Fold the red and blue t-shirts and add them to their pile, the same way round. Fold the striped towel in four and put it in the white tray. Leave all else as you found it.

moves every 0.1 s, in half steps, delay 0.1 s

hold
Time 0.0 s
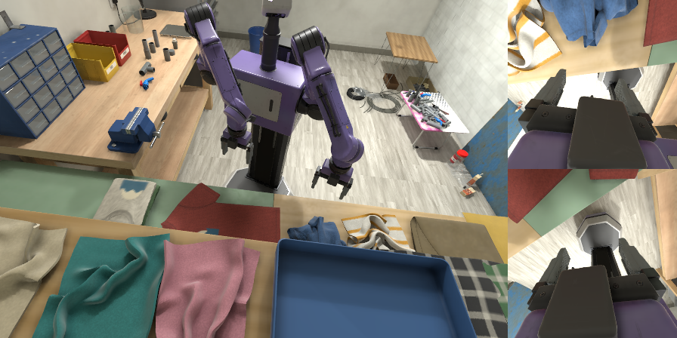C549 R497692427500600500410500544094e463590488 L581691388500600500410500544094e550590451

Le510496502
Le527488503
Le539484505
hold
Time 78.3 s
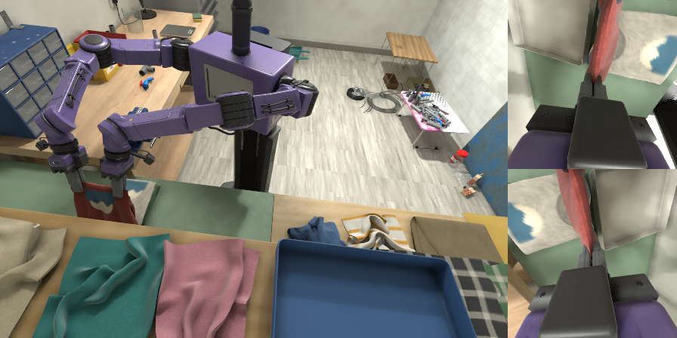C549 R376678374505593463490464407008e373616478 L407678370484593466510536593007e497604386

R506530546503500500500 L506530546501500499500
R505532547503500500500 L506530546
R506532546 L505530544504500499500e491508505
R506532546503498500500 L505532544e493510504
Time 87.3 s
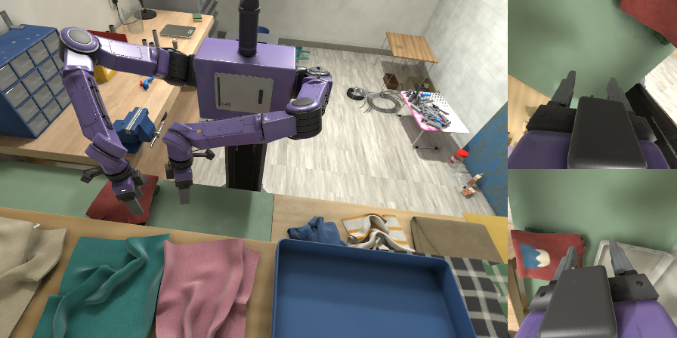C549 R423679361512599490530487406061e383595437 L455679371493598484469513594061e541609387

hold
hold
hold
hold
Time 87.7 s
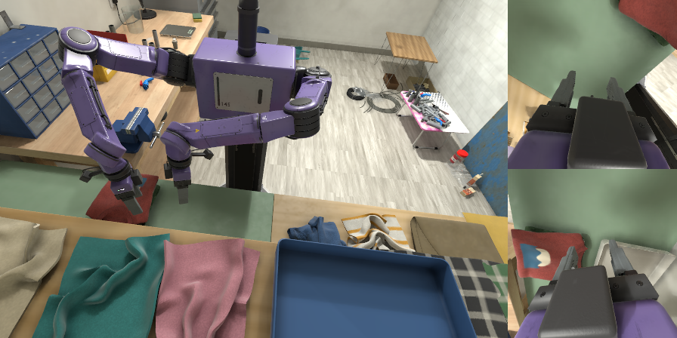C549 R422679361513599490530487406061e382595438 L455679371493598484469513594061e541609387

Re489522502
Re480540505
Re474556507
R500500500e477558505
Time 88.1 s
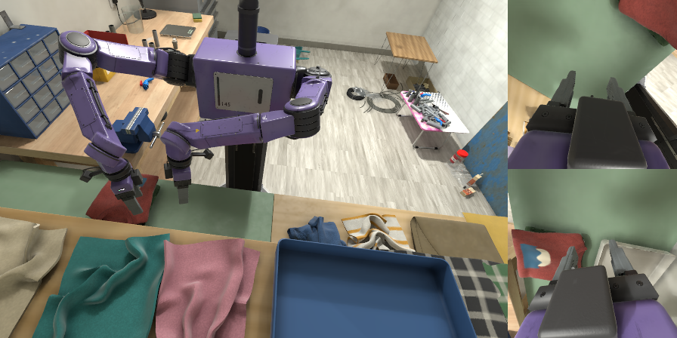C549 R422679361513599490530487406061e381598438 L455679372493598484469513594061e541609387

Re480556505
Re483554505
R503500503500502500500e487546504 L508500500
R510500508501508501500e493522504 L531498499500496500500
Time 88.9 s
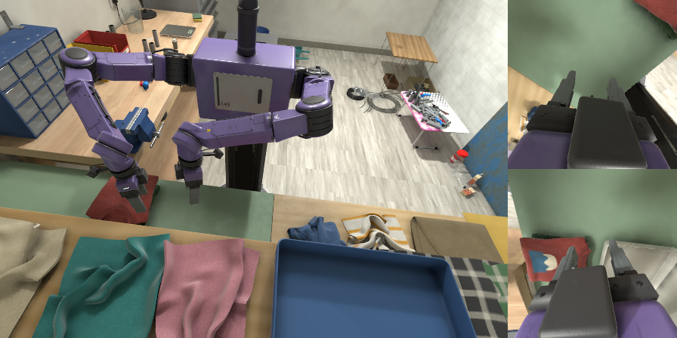C549 R426679364510599491520489403061e377610439 L465678371493598484464513592061e549606386

R562498530508538503500 L632492493503478500500e622482500
R565498530508538503500 L629494493503478500500
R568498527508538503500 L629496493504478499500
R572500526508536503500 L628496495504478499500e615488525
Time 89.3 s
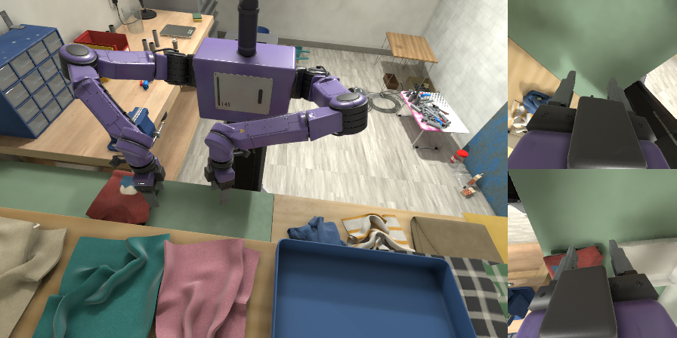C549 R439679369506600493495494400061e381604434 L491677369495599484451511586061e574601386

R577500525508536503500 L628498497504478499500e612496531
R578500523507536505500 L625498497503478500500e610500538
R580500522506538503500 L622500497503478500500e607504543
R584500521506538503500 L619500497503478500500e601510549
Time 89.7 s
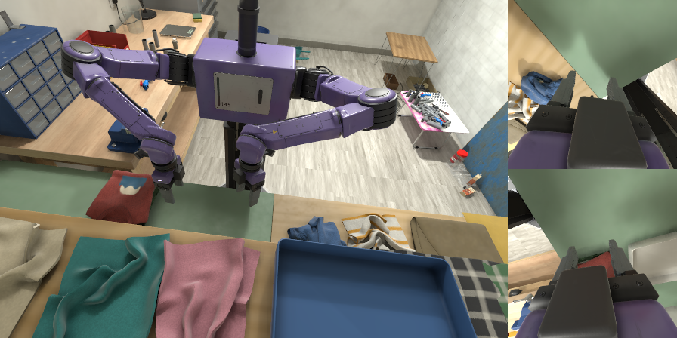C549 R450679373502600496476497403061e387599428 L509676369496599485441510580061e589601391

R585500520507536502500 L616500500504478499500e598514554
R590500515504530499500 L613502500503474500500e595520560
R593502513500526494500 L613504500501472501500
R597506512496520490500 L610508499500470503500
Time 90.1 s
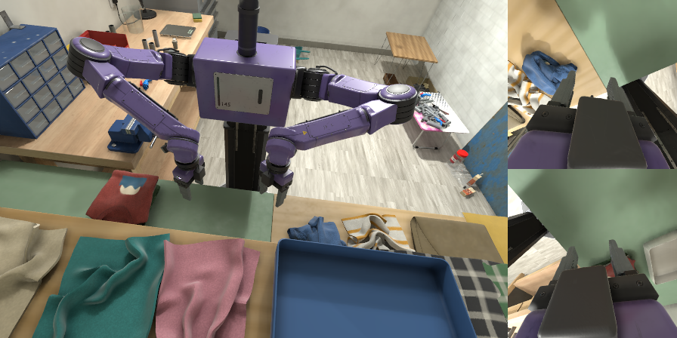C549 R465679376501600499457499410061e398593420 L529677369497599486431508572061e607603400

R601510510494516487500e557492464 L607512502500468503500
R609514509492512485500e560500462 L606516503500466503500
R613518505491512487500e566504459 L606522503500466503500
R617524504491512487500e576506458 L605528502500466503500
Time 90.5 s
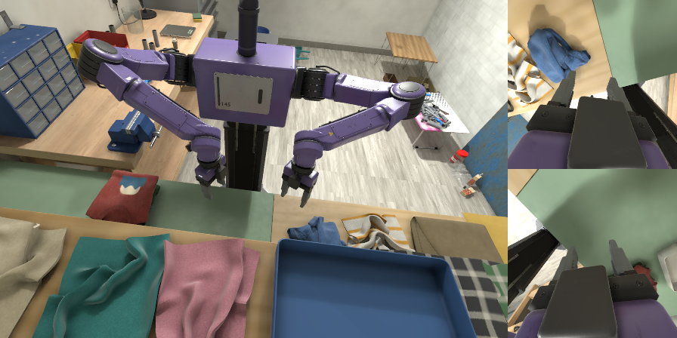C549 R483681378507600495448499415061e408591413 L548679369497599485418506557061e621609413

R623528504491512487500e585508460 L603532503500466506500
R627530503489512485500e595510462 L600536506500466506500
R632532502491512484500e602514466 L599540507500466506500
R635534499491512484500e609518471 L596542507500466503500
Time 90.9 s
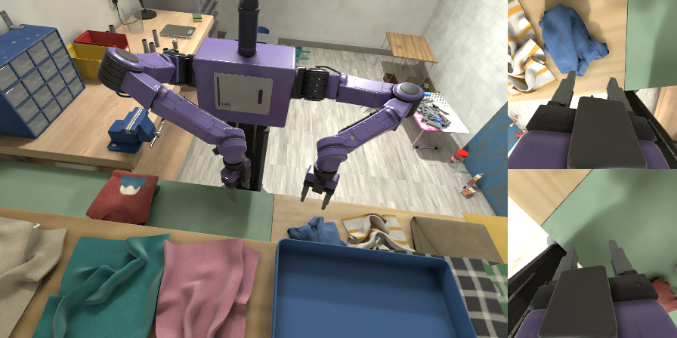C549 R507686378514598488441499420061e428593405 L567685370497599484407503537061e633621432

R633536498491510484500e611524477 L592544508500466503500
R629534496491510487500e608528482 L585542507500468503500
R618532496492510488500e593538486 L575538508500472503500
R596526496493508490500e574540489 L558532507500478503500
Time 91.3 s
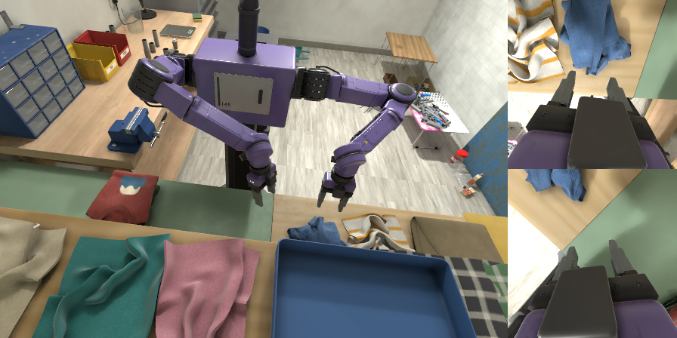C549 R529693378520596483435500424061e446598401 L582692371497599483402500519061e636629445

R570520496493506493500 L541524506499484501500
R537510496 L522512504
L510504502500496500500
L503500500500498500500
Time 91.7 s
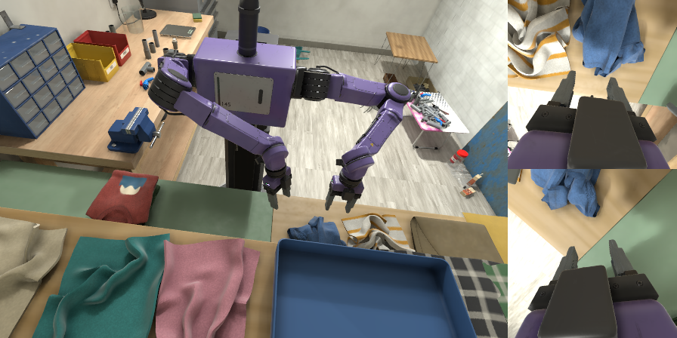C549 R538695378522595480433500426061e453601401 L588695372497598483401500512061e636632450

L499500499
hold
L500500500500500500496
L503512494504500499500
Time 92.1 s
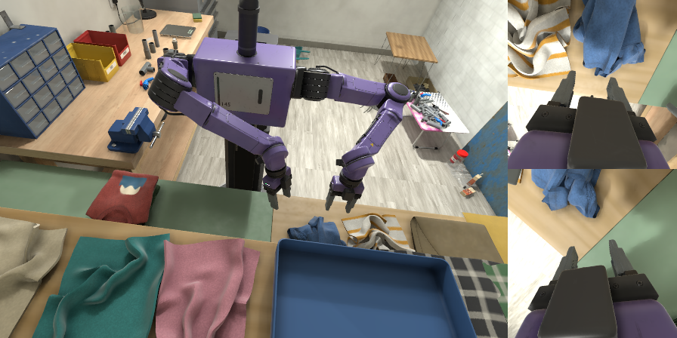C549 R538695378523595479433500426061e454601401 L588695372498598483401500512058e636632450

L506530486509500498492
L510554478517500498500
R501500499 L513572472523500495500
L511578476523500495500
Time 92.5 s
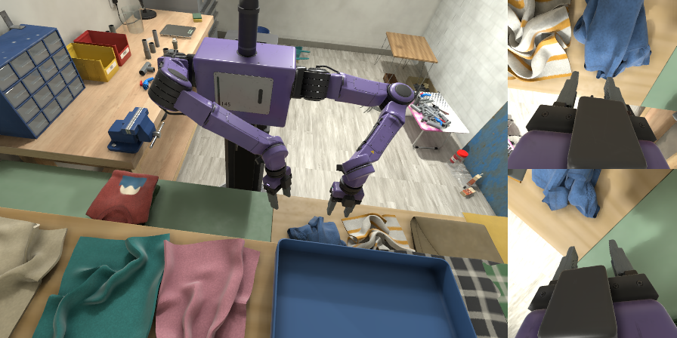C549 R538695378523595479433500426061e454601401 L589701369499599489401500512050e636629445

L506576486519500497500
L503568497
L501562501504500499497
L501554501
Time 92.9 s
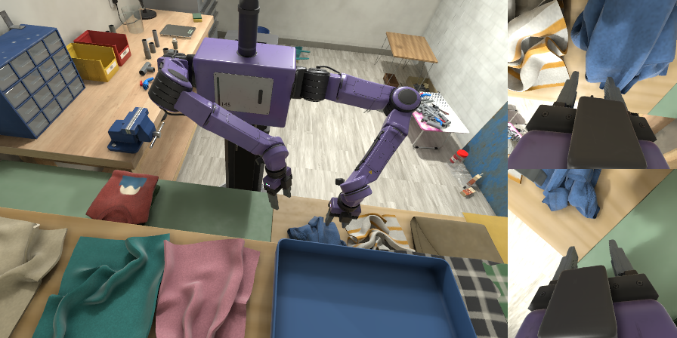C549 R538695378523595479433500426061e454601401 L590714367500600500401500512050e633624431

L500546500
L500536500
L500526500
hold
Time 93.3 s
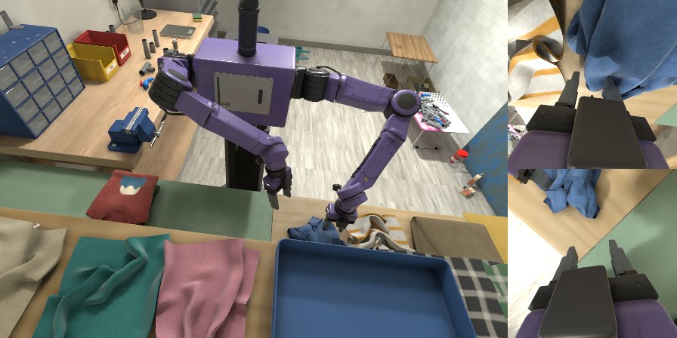C549 R538695378523595479433500426061e454601401 L590722367501600500401501512047e631623426

L500506500
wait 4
L500502500
hold
hold
hold
